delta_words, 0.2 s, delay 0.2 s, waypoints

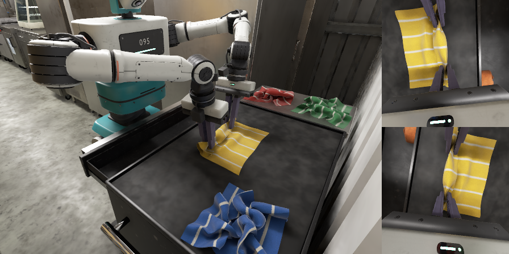R 58 406 553, 14 98 15, 82 -3 -58, 11. L 141 406 671, -9 98 -19, -82 4 57, 12. Base. Camera 1382, 0 53 85, 100 0 0

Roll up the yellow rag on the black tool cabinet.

R right 3 down 2 near 3 tipaway 0 close 5 L right 4 down 2 near 2 tipaway 0 close 6
